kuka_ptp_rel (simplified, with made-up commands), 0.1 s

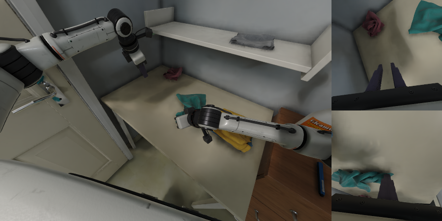R joints 71 25 -93 106 38 -59 -123, 508 38 818, 51 38 -77, -60 80 0, 0. L joints 93 42 -84 79 75 -78 -8, 649 272 973, 43 0 -90, -64 -70 -30, 28. Torso joints 321. Base. Head 14 49. Camera 142 19 1288, 64 16 -75, 25 -97 0

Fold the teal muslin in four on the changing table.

R: PTP_REL {A1 0.10, A2 0.62, A3 -0.25, A4 1.53, A5 -0.19, A6 -0.56, A7 0.15}
R: GRIP(0.3)
